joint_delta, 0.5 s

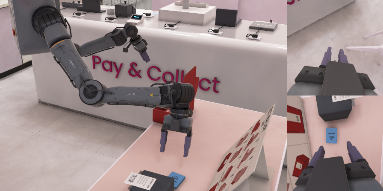R joints 16 45 18 65 48 -108 52, 335 -770 97, -25 -26 -93, -71 71 -1, 75. L joints 27 0 -25 92 16 -91 8, 625 103 122, 47 -1 -88, -1 -100 0, 26. Torso joints 463. Base. Camera -187 -1657 795, 37 82 -43, 91 -41 1

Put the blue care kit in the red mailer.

R634496528276456624568500 L500500500500500499500500 B500500500
